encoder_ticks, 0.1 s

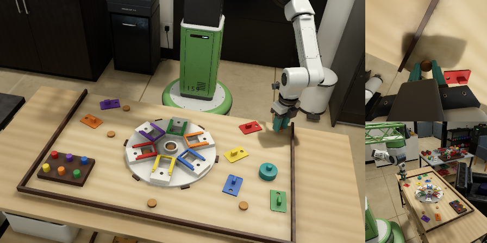R joints -117 82 127 91 -79 -54 -21, 447 401 46, 0 0 -100, 66 -75 0, 29. Torso joints 505. Base. Camera 1524 223 986, -73 -14 -67, -21 98 3
718,2979,3492,3080,1144,1438,1804,29,505,0,0,2048

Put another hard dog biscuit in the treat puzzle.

710,3030,3466,3171,1140,1404,1766,24,505,0,0,2048
